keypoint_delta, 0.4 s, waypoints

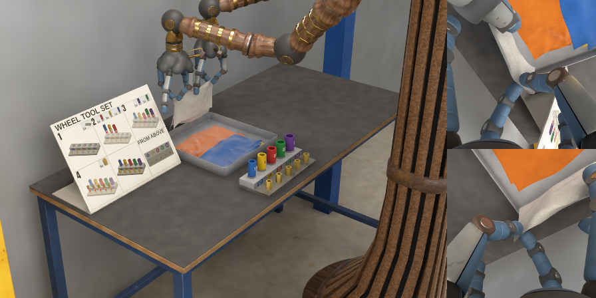R -50 975 2381, 1 100 0, -89 0 45, 0, tips 0 -10 175, 116 0 177, 0 8 174, -115 0 177. L -174 976 2227, 0 100 0, 96 0 -29, 0, tips 0 9 176, 116 0 177, 0 -10 174, -116 0 177. Base. Camera 1166, 0 47 88, 100 0 0

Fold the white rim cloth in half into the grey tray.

R495503494503500498495499502t500516489i500500500m500476482r500500500 L494501495500501499500501499t500483488i501500500m500525482r500500500 B500500500
